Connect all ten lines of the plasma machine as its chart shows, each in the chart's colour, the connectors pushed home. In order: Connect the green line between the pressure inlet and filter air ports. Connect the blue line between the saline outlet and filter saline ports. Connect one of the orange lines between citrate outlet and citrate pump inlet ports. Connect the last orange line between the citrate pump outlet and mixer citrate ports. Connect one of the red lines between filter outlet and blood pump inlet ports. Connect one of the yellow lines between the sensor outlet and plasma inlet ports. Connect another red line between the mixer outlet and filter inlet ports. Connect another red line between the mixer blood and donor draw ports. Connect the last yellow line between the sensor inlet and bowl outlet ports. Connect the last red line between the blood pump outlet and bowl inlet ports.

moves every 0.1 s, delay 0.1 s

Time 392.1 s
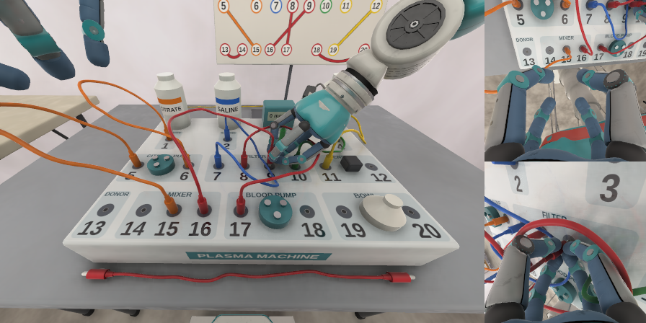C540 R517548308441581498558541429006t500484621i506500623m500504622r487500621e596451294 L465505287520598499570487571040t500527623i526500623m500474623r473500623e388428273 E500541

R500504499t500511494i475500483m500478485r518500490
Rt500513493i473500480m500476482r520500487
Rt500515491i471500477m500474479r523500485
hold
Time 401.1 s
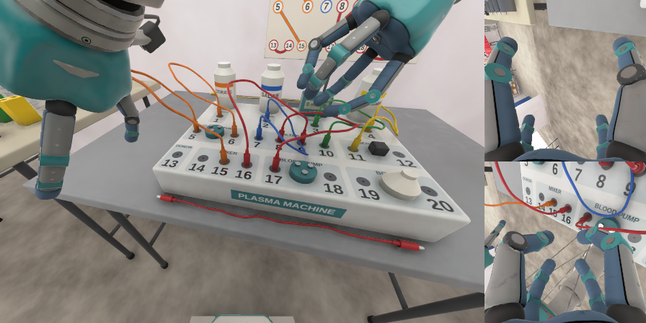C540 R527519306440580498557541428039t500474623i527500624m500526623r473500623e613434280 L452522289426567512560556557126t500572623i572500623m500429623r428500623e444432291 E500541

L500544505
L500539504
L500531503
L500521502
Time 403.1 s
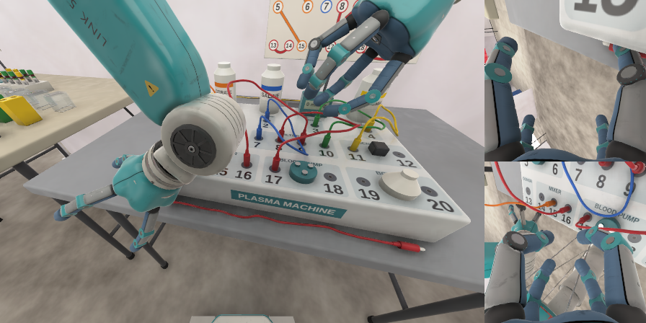C540 R527519306440580498557541428039t500474623i527500624m500526623r473500623e613434280 L453556290426567507554554565126t500572623i572500623m500429623r428500623e452462297 E500541

L499500490499500500500
L499498492e504497499
L499492495e503492499
L499485497e497489500
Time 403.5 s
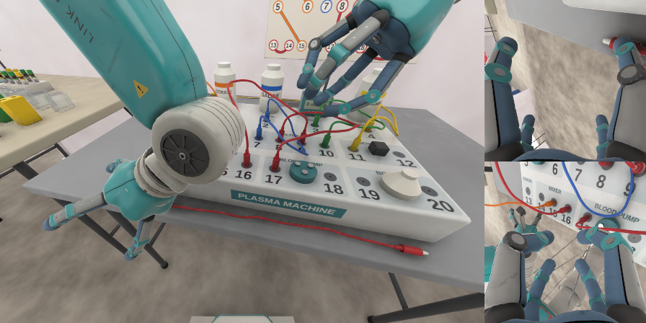C540 R527519306440580498557541428039t500474623i527500624m500526623r473500623e613434280 L453556287426567507554553565126t500572623i572500623m500429623r428500623e453461296 E500541

L499482499e496487500
L500484499
L500489499
hold
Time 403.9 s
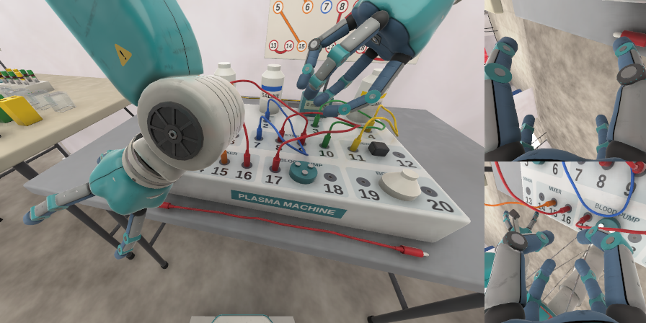C540 R527519306440580498557541428039t500474623i527500624m500526623r473500623e613435280 L453550286426567506554554564126t500572623i572500623m500429623r428500623e452456296 E500541

hold
hold
hold
hold
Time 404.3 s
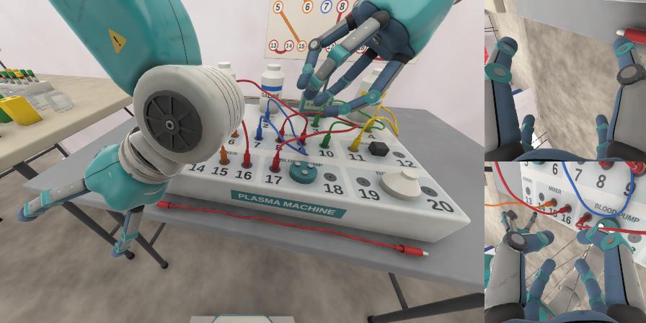C540 R527519306440580498557541428039t500474623i527500624m500526623r473500623e613435280 L453549286426567506554554564126t500572623i572500623m500429623r428500623e451455296 E500541

hold
hold
hold
hold
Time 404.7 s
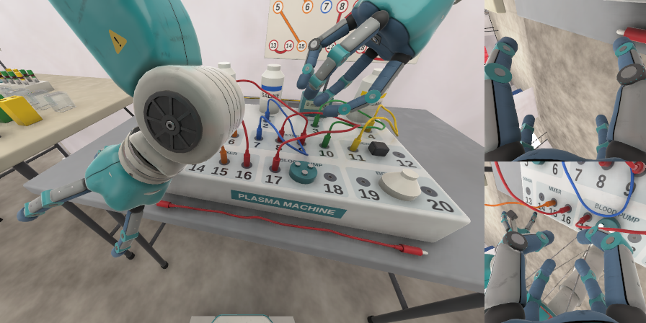C540 R527519306440580498557541428039t500474623i527500624m500526623r473500623e613435280 L453549286426567506554554564126t500572623i572500623m500429623r428500623e451455296 E500541

hold
hold
hold
hold
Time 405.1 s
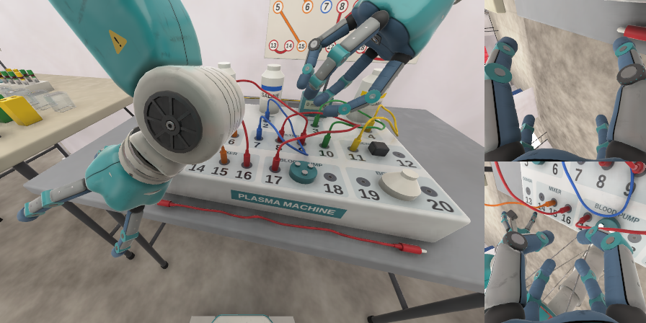C540 R527519306440580498557541428039t500474623i527500624m500526623r473500623e613435280 L453549286426567506554554564126t500572623i572500623m500429623r428500623e451455296 E500541

hold
hold
hold
hold
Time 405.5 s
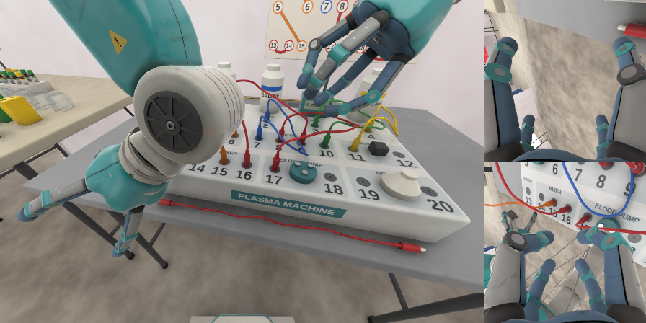C540 R527519306440580498557541428039t500474623i527500624m500526623r473500623e613435280 L453549286426567506554554564126t500572623i572500623m500429623r428500623e451455296 E500541

hold
hold
hold
L501505506500503500500
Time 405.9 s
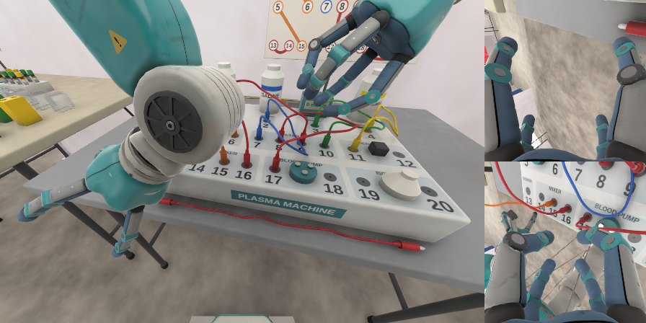C540 R527519306440580498557541428039t500474623i527500624m500526623r473500623e613435280 L453549286426567506554554564126t500572623i572500623m500429623r428500623e451455296 E500541

L501511511500505500500
L500515510500505500500
L500516508500505500500
L501514504
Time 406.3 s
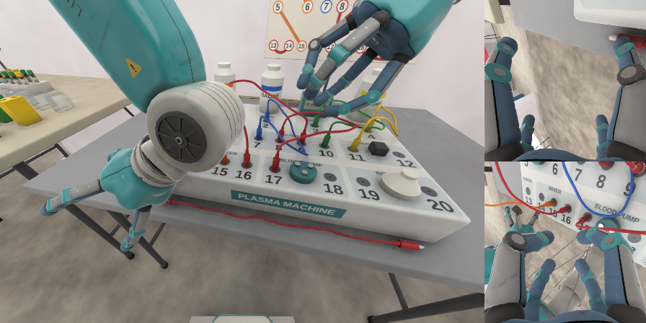C540 R527519306440580498557541428039t500474623i527500624m500526623r473500623e613434280 L453554290426567510557554561126t500572623i572500623m500429623r428500623e452459296 E500541

L500509500
L500505496500500499500
L499503492
L498502491
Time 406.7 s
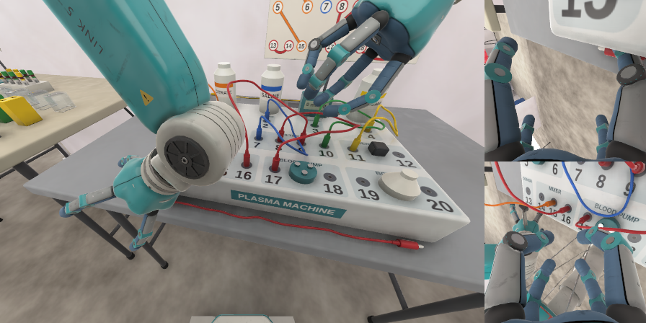C540 R527519306440580498557541428039t500474623i527500624m500526623r473500623e612435281 L453558291427567513559553561126t500571624i572500623m500429623r428500623e453462296 E500541

L498502490i495500500m500504500r504500500
L498500491i488500500m500512500r512500500
L499496492i488500500m500512500r512500500
L499491494i489500500m500511500r511500500
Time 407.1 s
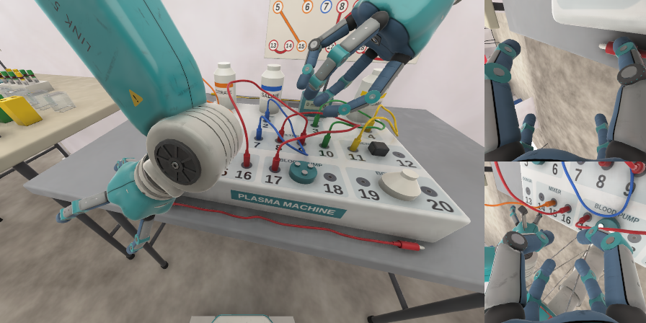C540 R527519306440580498557541428039t500474623i527500624m500526623r473500623e612435280 L453558289427567514559552562125t500572623i566500623m500434624r433500624e453462296 E500541

L500487497498501499500i489500500m500511500r511500500
L501489500500501496500i488500500m500511500r511500500
L501495501501501493500i489500500m500511500r511500500
L502499501501501491500i488500500m500511500r511500500
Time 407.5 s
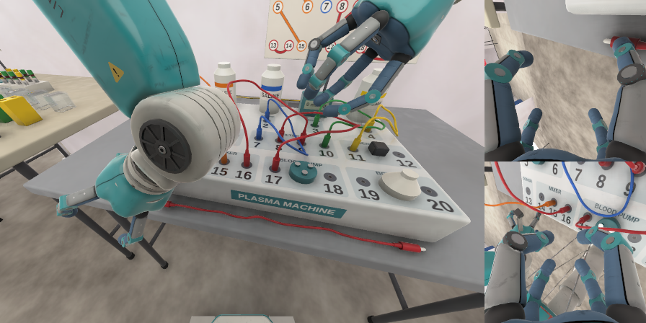C540 R526519306440580498557541428039t500474623i527500624m500526623r473500623e613435280 L453554288429570513562551560111t500572623i552500623m500448623r448500623e452458296 E500541

L503499501501501491500i488500500m500512500r511500500
L502499501501501491500i488500500m500512500r512500500
L502499501501500491500i488500500m500512500r512500500
L502499500501500491500i488500500m500512500r512500500
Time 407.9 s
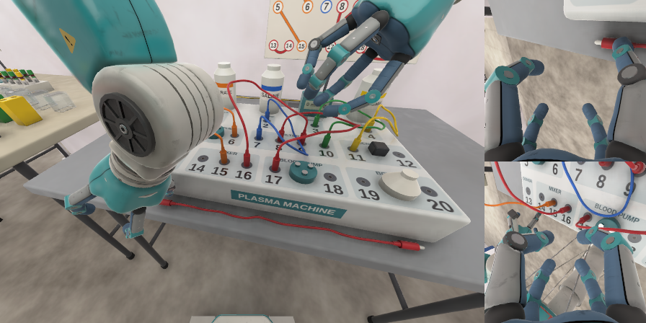C540 R527519306440580498557541428039t500474623i527500624m500526623r473500623e613435280 L454554289440578516569541560098t500572623i538500623m500461623r460500624e446454297 E500541

L502499500501501491500t500487501i493500498m500507498r507500498
L502499501502501491500t500469501i475500489m500525489r525500489
L502500501502501491500t500489499i498500500m500503500r503500500
L502500501501501492500t500491498
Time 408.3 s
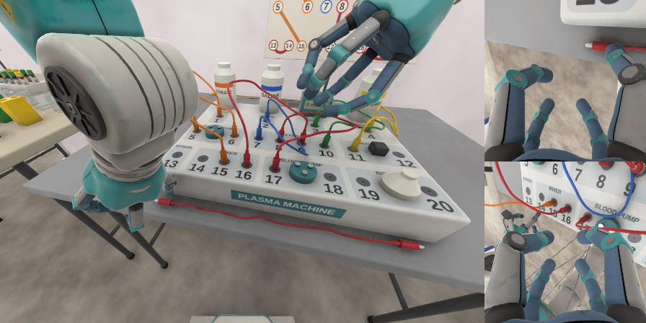C540 R527519306440580498557541428039t500474623i527500624m500526623r473500623e613435280 L455554290451585518574530560070t500558625i524500621m500475621r475500621e441452297 E500541

L502500501501501492500t500491499
L502499500501501491500t500487500
L502499500501501491500t500488500
L502500501501501491500t500488499e488498499
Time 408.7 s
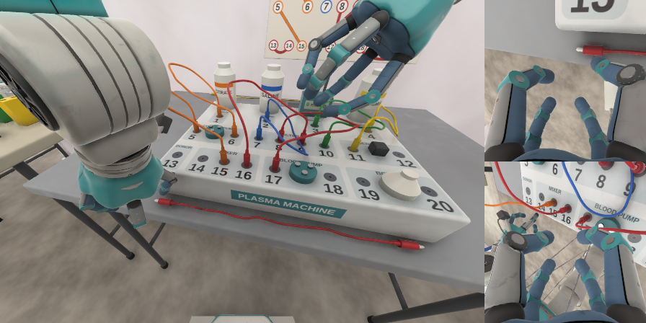C540 R527519306440580498557541428039t500474623i527500624m500526623r473500623e613435280 L457555290463591520579519559056t500544624i526500623m500474623r474500623e435450298 E500541

L502500501501501491500t500487499
L502499501501501491500t500489497i485500495m500514495r515500495
L502499501502500491500t500476489i465500479m500535479r535500479
L502499500502501491500t500498500i499500500m500499500r501500500
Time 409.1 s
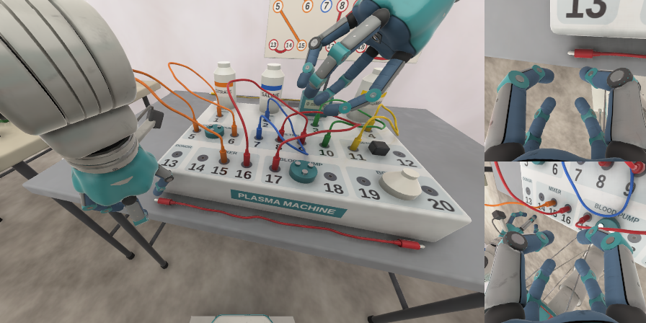C540 R527519306440580498557541428039t500474623i527500624m500526623r473500623e613434280 L458555291476595522581507558040t500529622i524500622m500476622r476500623e428449297 E500541

L503499501501501491500t500504503i514500505m500486505r486500505
L503500501501501491500
L502500501501501491500
L502500500501501491500e482502498
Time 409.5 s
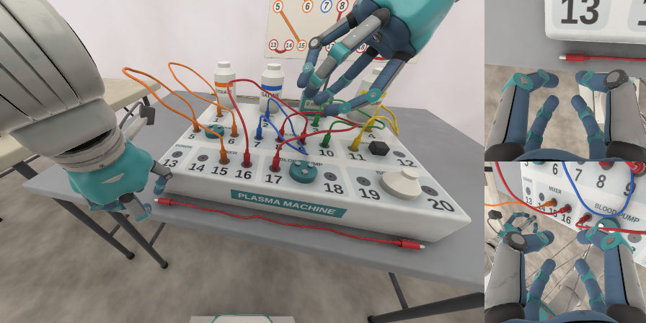C540 R527519306440580498557541428039t500474623i527500624m500526623r473500623e613434280 L459555292489596525582495557036t500526622i522500622m500477622r478500622e420450296 E500541

L502500500502501491500
L502499500502501493500
L501499500501500494500
L501499500
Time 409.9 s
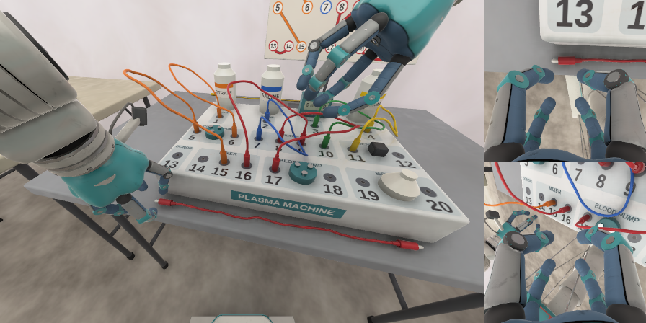C540 R527519306440580498557541428039t500474623i527500624m500526623r473500623e613435281 L460556293502596527582483555040t500527623i526500623m500473623r473500623e413452295 E500541

hold
hold
hold
L501499506
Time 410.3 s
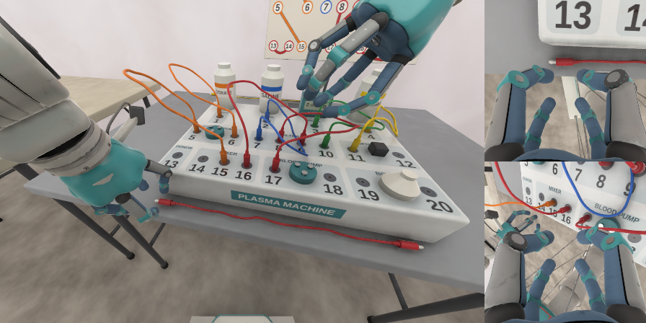C540 R527519306440580498557541428039t500474623i527500624m500526623r473500623e612435281 L461556293505596527581480555040t500527623i526500623m500473623r473500623e411453295 E500541

L502500513
L502500515501499500500
L502499513e505497500
L501499508
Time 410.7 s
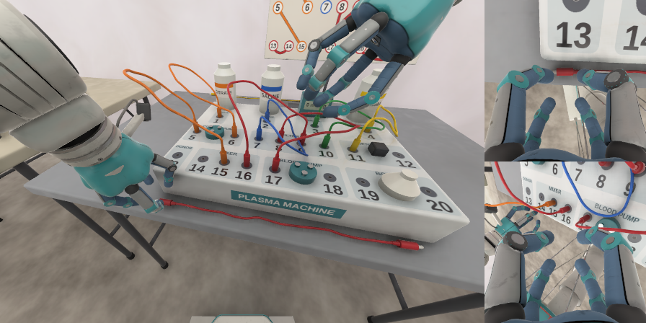C540 R527519306440580498557541428039t500474623i527500624m500526623r473500623e612435281 L461557297505596527581480556041t500527623i526500623m500473623r473500623e411452295 E500541

hold
Lt500501501
hold
L500500502
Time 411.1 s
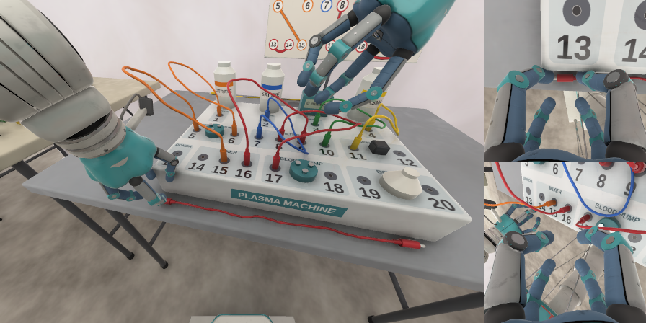C540 R526518306440580499557541429039t500474623i527500624m500526623r473500623e613434280 L462556299505596528580480556039t500526623i526500623m500473623r473500623e412450295 E500541

L500505502t500497499i495500498m500506498r506500498
L500510502500500501500t500494498i489500497m500511497r511500497
L500516503t500492497i486500495m500514495r514500495
L500519503500499501500
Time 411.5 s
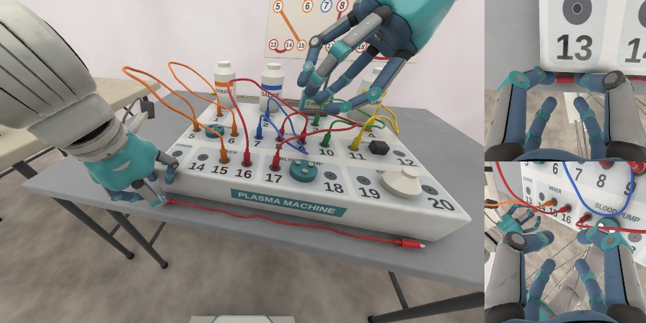C540 R527518306440580499557541429039t500474623i527500624m500526623r473500623e613434280 L462558299505596528581480556031t500521621i522500621m500478622r478500622e412453296 E500541

L499519503t500508503i508500503m500493503r493500503
L499517505t500513505e507514503
L499513507t500513505
L500508507t500502502i499500501m500502501r502500501
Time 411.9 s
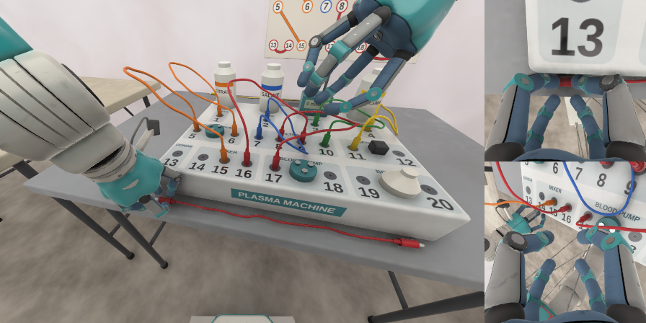C540 R527518306440580499557541429039t500474623i527500624m500526623r473500623e613434281 L462565298505596529581479555028t500520622i521500622m500480622r480500622e413460297 E500541

Lt500495500m500504500
L499503508t500493499m500505500
Lt500494499i496500500m500505500r505500500
Lt500497500i496500500m500504500r505500500
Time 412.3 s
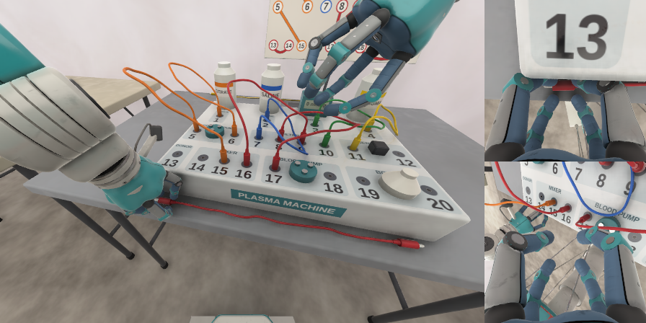C540 R527519306440580498557541429039t500474623i527500624m500526623r473500623e613434281 L462567299505596529581479555025t500518623i521500623m500480623r481500623e413462297 E500541

L498501505t500502500i496500500m500505500r505500500
Li496500500m500505500r505500500
Li496500500m500505500r505500500
Li501500500m500501500r505500500
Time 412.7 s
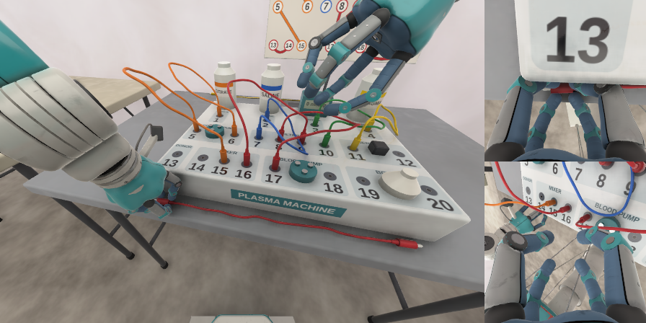C540 R527519306440580499557541429039t500474623i527500624m500526623r473500623e613434281 L462567299505596529581480555017t500516622i517500623m500485623r486500623e413462297 E500541

Lt500499500i497500499m500503499r503500499
Lt500496498i492500496m500508496r507500496
Lt500495498i490500496
Li492500496
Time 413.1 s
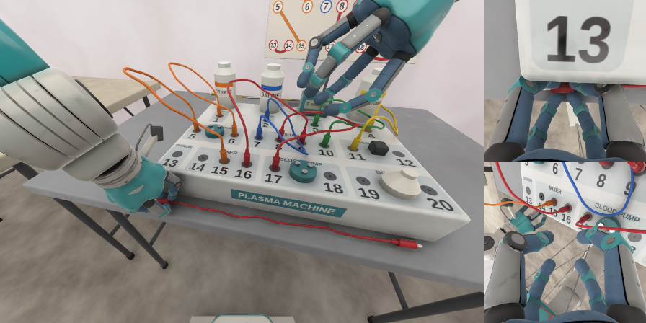C540 R527519306440580499557541429039t500474623i527500624m500526623r473500623e613434281 L462567299504596528581480555015t500515622i516500623m500487623r488500623e414462297 E500541

Li491500496m500508496r506500496
Lt500495497i490500495m500509495r507500496
Lt500494497i489500495m501511494r508500496
Li487500493m501512493r509500495
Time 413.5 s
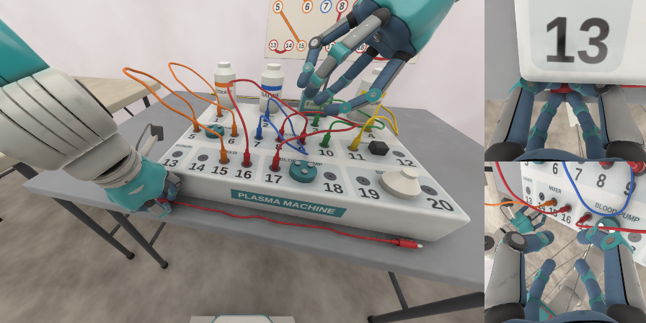C540 R527519306440580499557541429039t500474623i527500624m500526623r473500623e613434281 L462567299505596529581480555014t500514622i515500623m500487623r489500622e413462297 E500541

hold
hold
hold
Lt500495497i488500494r509500495
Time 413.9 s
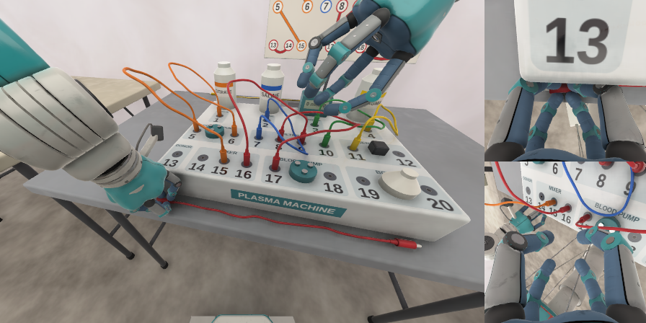C540 R527519306440580499557541429039t500474623i527500624m500526623r473500623e613434281 L462567299505596529581480555012t500513621i515500623m500487623r491500621e413462297 E500541

hold
L497500505
L495499506498498501500
L489497508
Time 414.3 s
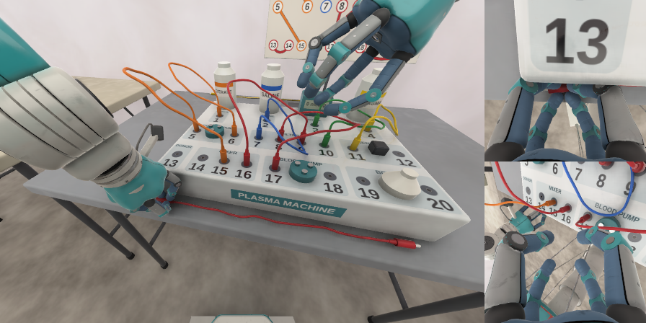C540 R527519306440580499557541429039t500474623i527500624m500526623r473500623e613434281 L462567299504596528581480555011t500512621i515500623m500488622r491500621e413462297 E500541

L477496511498498500500e475497493
L467497514498498500500e458501486
L459498515e453502482
L457498516499497500500e454501478
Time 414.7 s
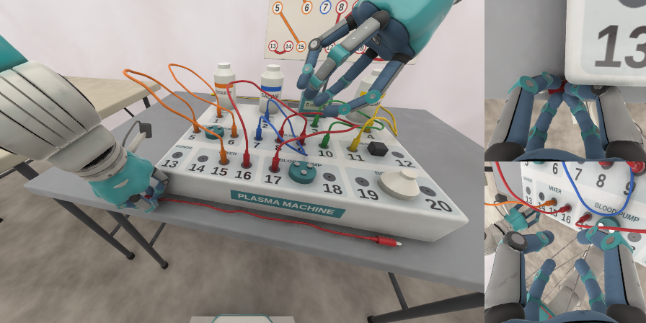C540 R527519306440580499557541429039t500474623i527500624m500526623r473500623e612435281 L454567301504596526581481555007t500508619i516500623m500488622r495500619e404462294 E500541

L462496517499494500500
L471496510498492500500t500499500r504500498
L483493508500488500500
L492491508500484500500
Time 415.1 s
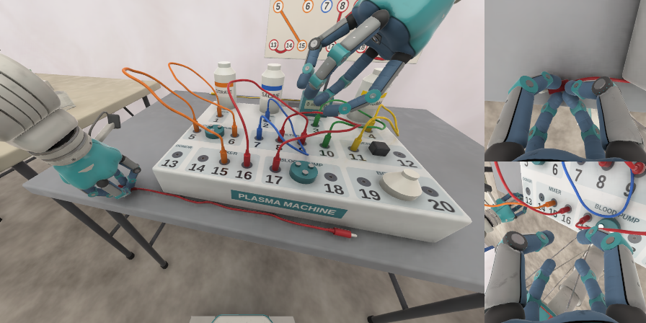C540 R527519306440580498557541428039t500474623i527500624m500526623r473500623e613434280 L438566307502597526577482561008t500509619i516500623m500488622r495500619e389460285 E500541

L497490509500482501500
L498490510500481501500e505496503
L498491509500481500500i487500494e506498503
L499493510500482500500t500502501i492500497m500507497r499500501e505500503
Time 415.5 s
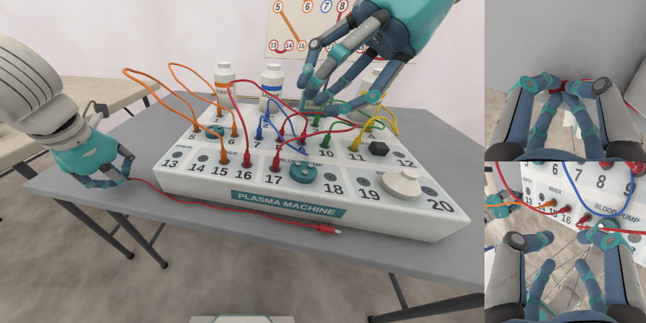C540 R527519306440580498557541428039t500474623i527500624m500526623r473500623e613435280 L435562311495597525559482579008t500509620i516500623m500488622r495500619e389459285 E500541

L498496511500483500500t500505502i496500498m500503498r496500502e504502503
L497498513501482500500e506502504
L498499513501482500500t500501500i494500497m500507497r500500499e508505505
L498499513500482501500t500496498i489500495m500512494r506500497
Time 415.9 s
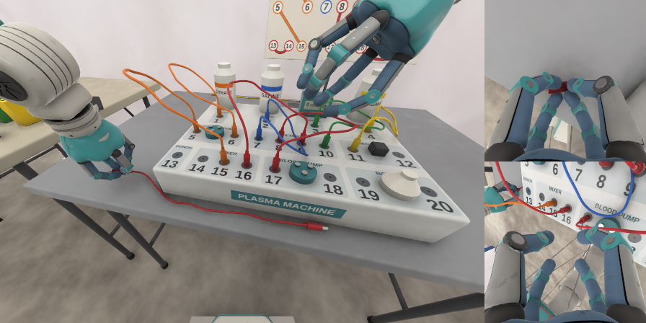C540 R527519306440580498557541429039t500474623i527500624m500526623r473500623e613434280 L434561316489597524535482592014t500513621i515500623m500486623r493500620e391459286 E500541

L498498513500482500500t500495497i488500494m500514493r507500496
L497498513500482500500t500496498
L497499512500482500500
L497499512500482501500t500504502i497500499m500505498r495500503
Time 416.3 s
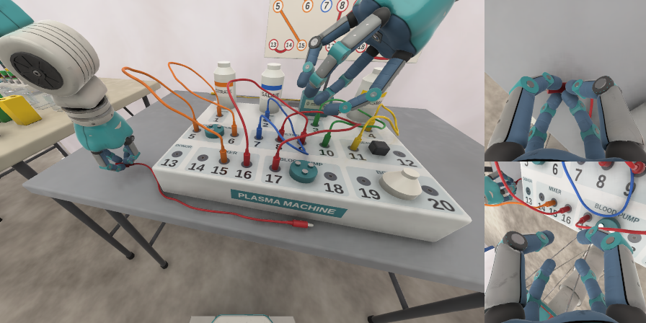C540 R526519306440580498557541428039t500474623i527500624m500526623r473500623e613434280 L433560322483597519509482598011t500510620i514500622m500486623r497500618e393460288 E500541

L497499513500483501500
L498498513501483500500r495500503
L498499513501482500500t500498499i492500496m500511495r502500499
L497499513500482500500t500494498i488500494m500514493r507500496e508504504
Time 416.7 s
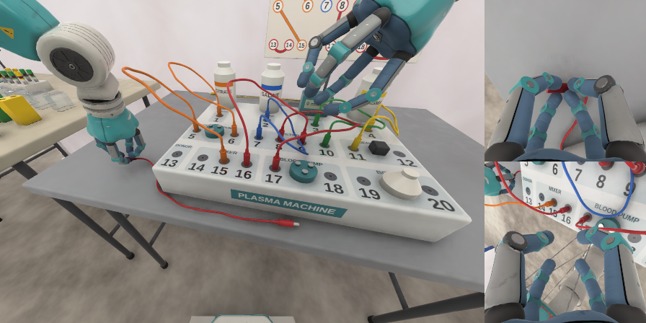C540 R527519306440580498557541428039t500474623i527500624m500526623r473500623e613434280 L431560328478597514482482597015t500514621i515500623m500485623r493500620e396463290 E500541

L497499513500482500500m500515492e510504505
L497499514501482500500
L497502516501485500500t500502500i495500497m500511495r498500501
L496505518500489500500t500504501i499500499m500507496r495500502
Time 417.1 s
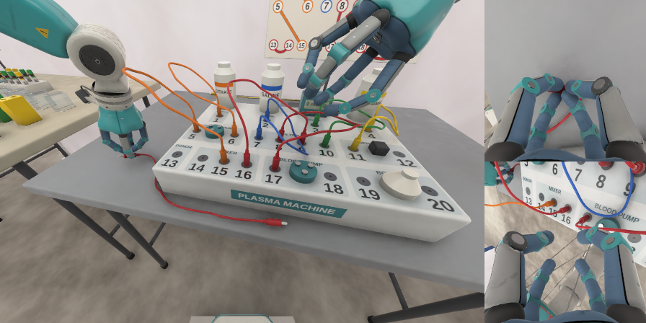C540 R527519306440580498557541428039t500474623i527500624m500526623r473500623e613434280 L430560334475597508456482588013t500510620i512500622m500484624r497500618e400465292 E500541

L496510516500494501500r495500502
L497513512t500501500i496500498m500510495r499500501
L499510506t500496498i491500495m500514493r505500497
L500506501t500495498i491500496m500510495r507500496
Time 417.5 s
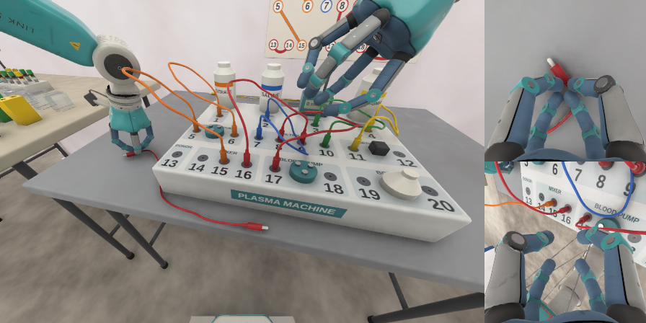C540 R527519306440580498557541428039t500474623i527500624m500526623r473500623e613434280 L428565341474596505447482583011t500513621i512500621m500489621r493500620e404471293 E500541

L500502499t500501502i502500503m500498503r498500503
Lt500501503i503500504m500499503r498500504
L500499499i501500503
Lt500497501i498500501m500504500r503500501
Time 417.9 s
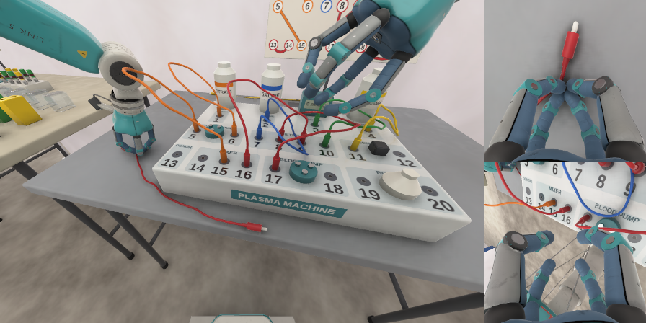C540 R527519306440580498557541428039t500474623i527500624m500526623r473500623e613434280 L428567341474596505447481583009t500512622i510500622m500490622r492500622e405472294 E500541

Lt500496500i496500500m500505500r505500500
Lt500495500i496500500m500505500r506500500
Lt500495500i495500500m500506499r507500501
Lt500495500i494500500m500508501r508500500
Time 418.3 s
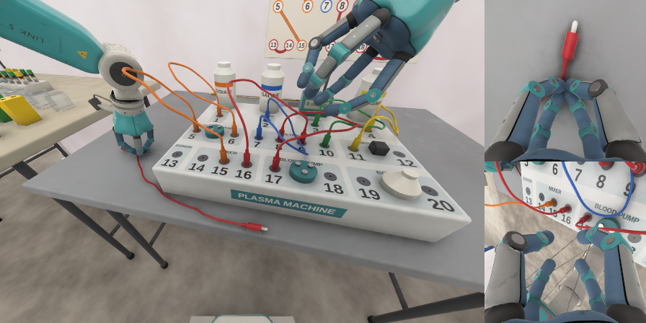C540 R527519306440580498557541428039t500474623i527500624m500526623r473500623e613434280 L428567341474596505447481583004t500509623i508500623m500492624r493500624e405472294 E500541

Lt500494499i492500501m500509500r508500499
Lt500492498i491500500m500510498
Lt500491498m500509497
Lt500494497i491500497
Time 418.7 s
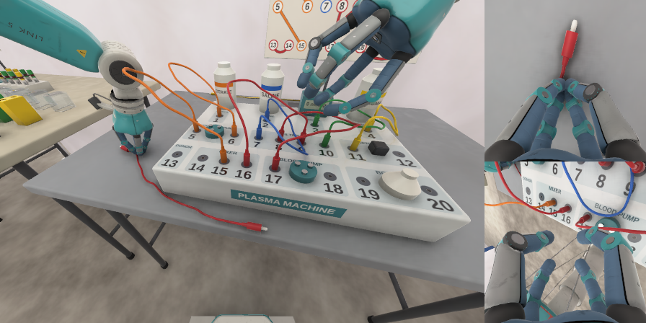C540 R527519306440580498557541428039t500474623i527500624m500526623r473500623e613434280 L428566341474596505447481583002t500508625i507500627m500493628r494500628e405472294 E500541

Lt500490494i485500493m500516493r515500493
Lt500486491i479500489m500522489r521500489
Lt500485492i477500488m500524488r523500488
Lr523500488
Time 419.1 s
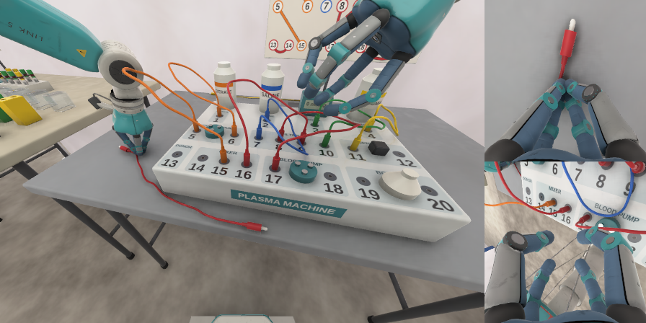C540 R527519306440580498557541428039t500474623i527500624m500526623r473500623e613434280 L428566341474596505447481583000t500507625i506500628m500493628r494500628e405472294 E500541

Lt500486492
hold
hold
hold
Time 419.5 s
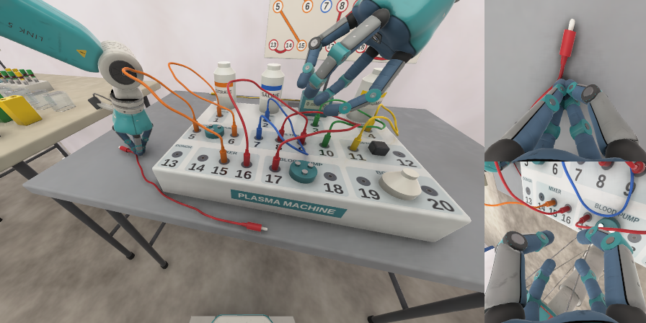C540 R527519306440580498557541428039t500474623i527500624m500526623r473500623e613434280 L428567341474596505447481583000t500506625i505500628m500494628r495500627e405472294 E500541

hold
hold
hold
hold
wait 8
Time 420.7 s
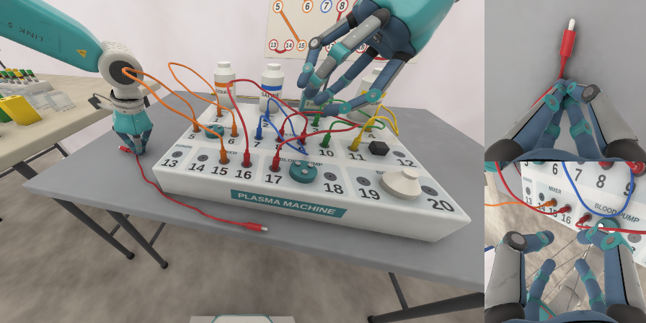C540 R527519306440580498557541428039t500474623i527500624m500526623r473500623e613434280 L428567341474596505447481583000t500506625i505500628m500494628r495500627e405472294 E500541

hold
hold
hold
hold
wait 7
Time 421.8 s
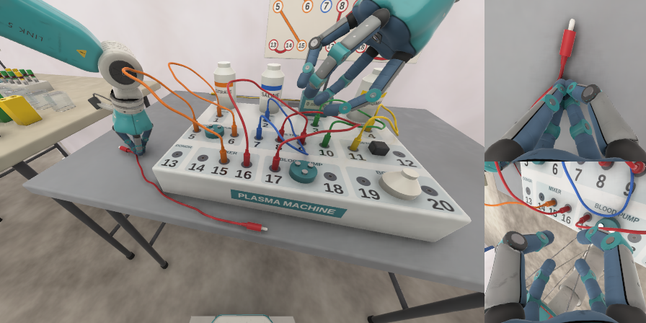C540 R527519306440580498557541428039t500474623i527500624m500526623r473500623e613434280 L428567341474596505447481583000t500506625i505500628m500494628r495500627e405472294 E500541

hold
hold
hold
hold
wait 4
